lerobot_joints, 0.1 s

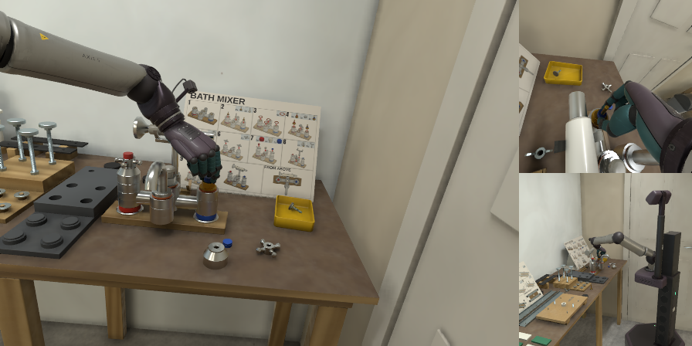R joints -47 59 -63 75 8 64 110, 640 -9 126, 29 -11 -95, -25 -97 4, 7, tips 14 30 123, 16 60 125, 7 45 63, -10 42 56, -22 41 51. Torso joints 604. Base. Camera 35 -284 407, 90 23 -36, 29 -95 12
{"j1.pos": -46.8, "j2.pos": 58.9, "j3.pos": -63.1, "j4.pos": 75.2, "j5.pos": 8.2, "j6.pos": 64.1, "j7.pos": 110.1, "grip.pos": 8, "thumb_x.pos": 13.9, "thumb_y.pos": 30.4, "thumb_z.pos": 123.4, "index_x.pos": 15.6, "index_y.pos": 59.8, "index_z.pos": 125.4, "middle_x.pos": 6.9, "middle_y.pos": 45.5, "middle_z.pos": 63.1, "ring_x.pos": -9.9, "ring_y.pos": 42.0, "ring_z.pos": 56.2, "little_x.pos": -21.7, "little_y.pos": 41.4, "little_z.pos": 50.9, "t1.pos": 604.2, "forward.pos": 0.0, "left.pos": 0.0, "turn_left.pos": 0.0}

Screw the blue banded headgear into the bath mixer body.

{"j1.pos": -45.7, "j2.pos": 60.8, "j3.pos": -63.4, "j4.pos": 71.6, "j5.pos": 9.3, "j6.pos": 69.8, "j7.pos": 114.1, "grip.pos": 0, "thumb_x.pos": 16.4, "thumb_y.pos": 41.6, "thumb_z.pos": 120.6, "index_x.pos": 17.7, "index_y.pos": 46.3, "index_z.pos": 120.8, "middle_x.pos": 6.8, "middle_y.pos": 45.5, "middle_z.pos": 63.1, "ring_x.pos": -10.0, "ring_y.pos": 42.3, "ring_z.pos": 56.1, "little_x.pos": -20.9, "little_y.pos": 40.6, "little_z.pos": 51.4, "t1.pos": 604.3, "forward.pos": 0.1, "left.pos": 0.1, "turn_left.pos": 0.0}
